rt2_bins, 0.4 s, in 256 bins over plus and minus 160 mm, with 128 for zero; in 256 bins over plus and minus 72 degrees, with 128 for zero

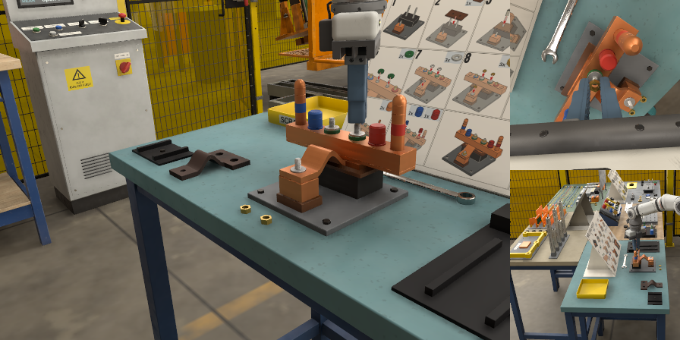R 622 -355 965, 0 -1 -100, -69 -72 1, 12. Base. Camera 253 -817 1120, 40 84 -36, 89 -45 -6

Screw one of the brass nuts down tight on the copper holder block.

0 128 127 122 128 128 128 255 128 128 128
